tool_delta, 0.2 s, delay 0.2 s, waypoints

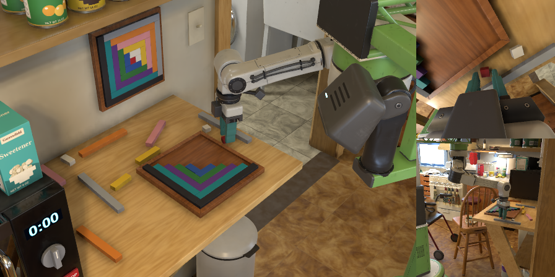R 56 902 1228, 0 100 0, -32 0 95, 30. Base. Camera 1921, 0 60 80, 100 0 0

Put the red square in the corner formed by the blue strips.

R500500501500500501470 B500500500
